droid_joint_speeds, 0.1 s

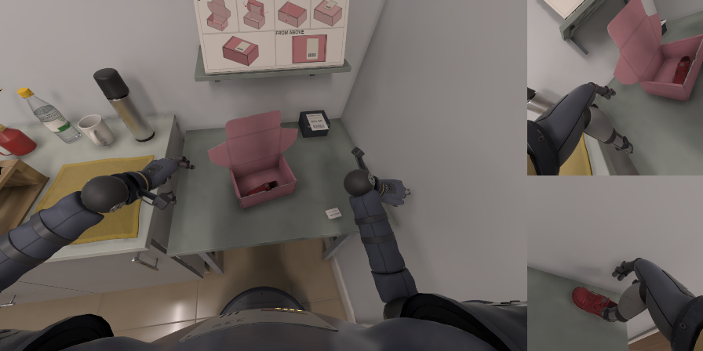R joints 2 16 -4 111 -40 -103 91, 442 -422 96, 22 -29 -93, -11 -96 27, 68, tips 15 5 124, 24 88 126, 6 88 125, -10 40 66, -21 39 59. L joints 11 63 -29 130 32 -52 38, 470 227 173, 22 -9 -97, -92 32 -24, 96, tips 15 13 123, 24 -106 124, 6 -106 125, -10 -40 66, -22 -39 60. Torso joints 770. Base. Head -3 54. Camera 123 -3 671, 59 -3 -81, -5 -100 0

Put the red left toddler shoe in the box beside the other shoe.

[-0.24, 0.01, 0.03, -0.17, 0.07, 0.42, 0.20, 0.29, 0.000, 0.000, 0.000, 0.000, 0.000, 0.000, 0.000, 0.000, 0.000, 0.000, 0.000, 0.000, 0.000, 0.000, 0.000, -0.01, 0.01, 0.01, 0.02, -0.01, 0.00, 0.01, 0.00, 0.000, 0.000, 0.000, 0.000, 0.000, 0.000, 0.000, 0.000, 0.000, 0.000, 0.000, 0.000, 0.000, 0.000, 0.000, 0.001, 0.000, 0.000, 0.00, 0.00, 0.00]
